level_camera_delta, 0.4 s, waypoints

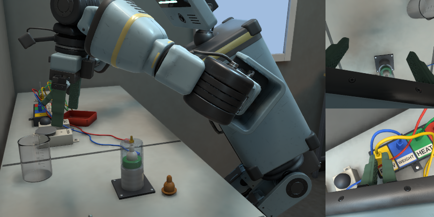R -431 320 1160, -70 71 -7, -10 0 100, 10. L -198 198 640, -17 99 -1, -2 1 100, 110. Base. Camera 1273, 0 29 96, 100 -1 0

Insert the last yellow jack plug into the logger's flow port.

R488512500500500501490 L500500500 B500500500
